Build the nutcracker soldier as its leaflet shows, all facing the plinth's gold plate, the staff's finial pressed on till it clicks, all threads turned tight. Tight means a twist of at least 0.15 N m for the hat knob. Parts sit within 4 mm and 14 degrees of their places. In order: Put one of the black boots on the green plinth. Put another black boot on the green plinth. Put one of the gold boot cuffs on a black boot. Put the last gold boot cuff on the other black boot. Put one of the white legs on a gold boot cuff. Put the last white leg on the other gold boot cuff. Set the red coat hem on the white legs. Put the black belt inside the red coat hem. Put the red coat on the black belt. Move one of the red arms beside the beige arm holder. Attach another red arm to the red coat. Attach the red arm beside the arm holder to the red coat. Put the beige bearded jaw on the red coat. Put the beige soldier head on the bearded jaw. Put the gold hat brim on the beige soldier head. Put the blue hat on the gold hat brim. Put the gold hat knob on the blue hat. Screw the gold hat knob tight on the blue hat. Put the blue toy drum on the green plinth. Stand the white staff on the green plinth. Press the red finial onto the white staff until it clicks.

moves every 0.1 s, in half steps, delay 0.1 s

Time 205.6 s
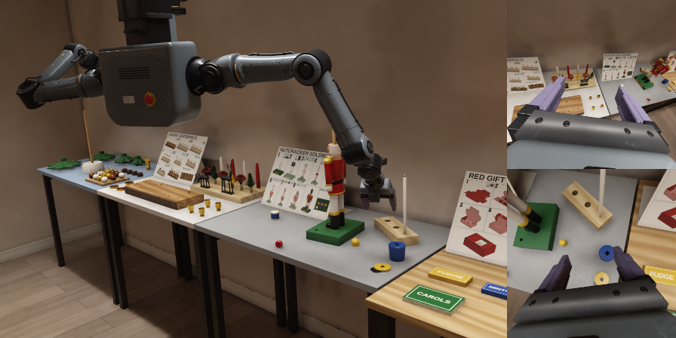C514 R598639659529582550589496454079e541515632 L362524838582548532537500407094e278526753

R495572467475526515500
R496568470476524518500
R494566471477524520500
R493562472479522521500
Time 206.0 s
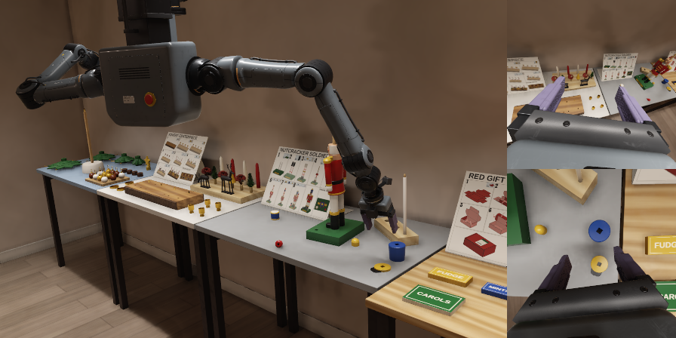C514 R597655651526592528578497438079e542523634 L362524838582548532537500407094e278526753

R494560475478522523500
R495554478479520526500
R494548480482518525500
R496542480484516521500
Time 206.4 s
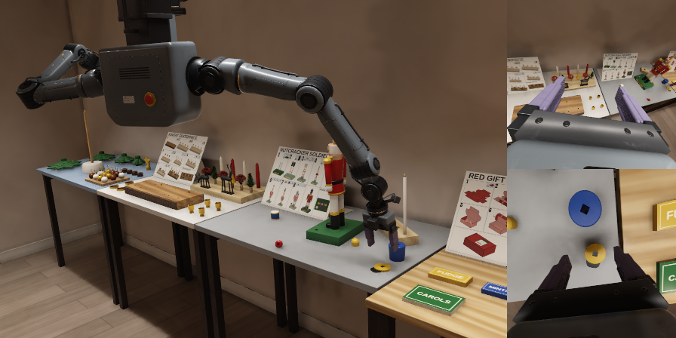C514 R595669645512599510568499426079e543536640 L362524838582548532537500407094e278526753

R495530487489512515500
R498516495494508508500
R500506496496502505500
hold
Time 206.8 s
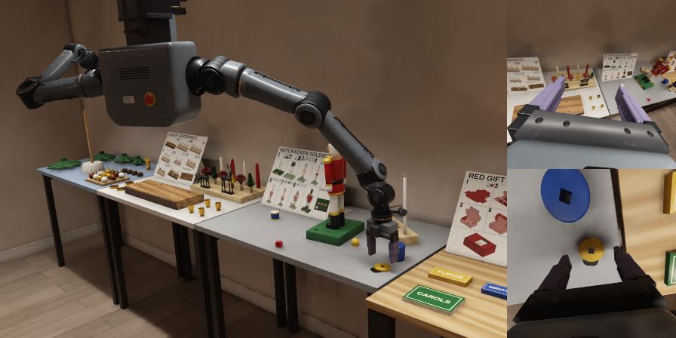C514 R595675642501600501560500420079e542548647 L362524838582548532537500407094e278526753

R500502500500500500500
hold
hold
hold
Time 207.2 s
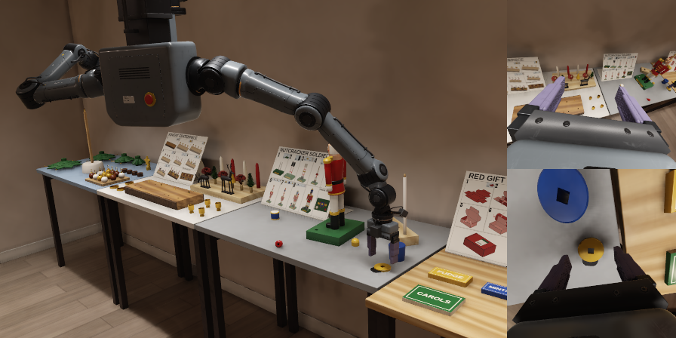C514 R595676642500600500560500420079e542549648 L362524838582548532537500407094e278526753

R500508500
R500518500
R499530502
R501538503
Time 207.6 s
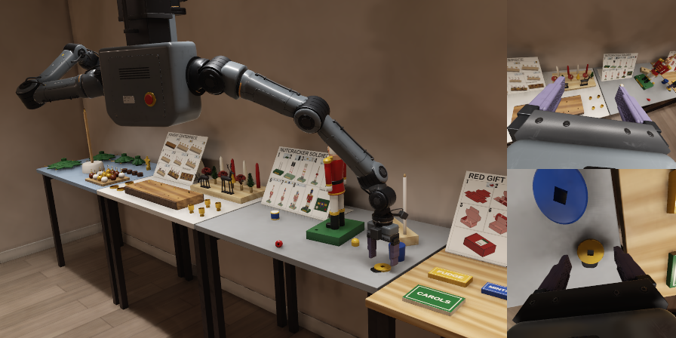C514 R595678642500600500560500420079e541551649 L362524838582548532537500407094e278526753

R499532502
R499518502
R503506499
R503502499
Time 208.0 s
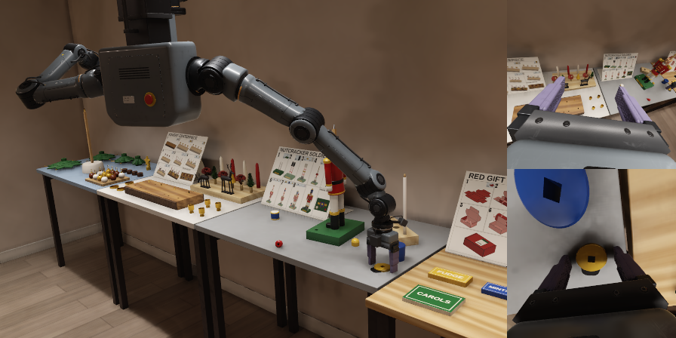C514 R595684642500600500560500420079e538561655 L362524838582548532537500407094e278526753

R500502500500498500500
R498500499500498500460
R500500500500500500460
R500500500500500500460
